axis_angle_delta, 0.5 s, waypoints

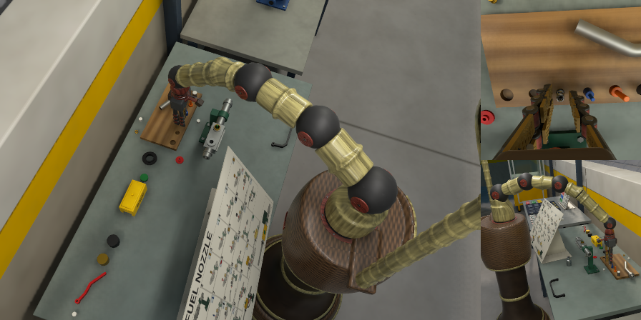R 693 -376 53, 0 0 -100, -9 -100 0, 27. Base. Camera 374 526 1556, 2 -46 -89, -97 -23 9

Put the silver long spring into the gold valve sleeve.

position: 0.0 0.0 -0.2; rotation: -0.34 -0.94 0.00 0.2; gripper: 1.0
base: 0.0 0.0 0.0
